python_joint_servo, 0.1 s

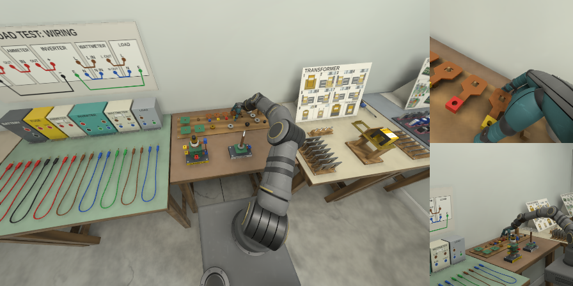R joints 36 62 34 57 4 36 -19, 674 -89 15, 1 40 -92, 100 -3 0, 55, tips 13 -7 104, 13 83 106, 5 37 58. Torso joints 476. Base. Head -10 52. Camera 14 145 613, 61 -11 -79, -17 -99 0
arm.servo_j([0.625, 1.078, 0.598, 1.003, 0.077, 0.634, -0.335])
arm.gripper.move(0.055)
arm.move_thumb(0.013, -0.007, 0.104)
arm.move_index(0.013, 0.083, 0.106)
arm.move_middle(0.005, 0.037, 0.058)
torso.move(0.476)
base.move(0.000, 0.000, 0.000)
head.move(-0.173, 0.909)

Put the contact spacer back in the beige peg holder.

arm.gripper.move(0.056)
arm.move_index(0.013, 0.086, 0.105)
arm.move_middle(0.005, 0.037, 0.061)
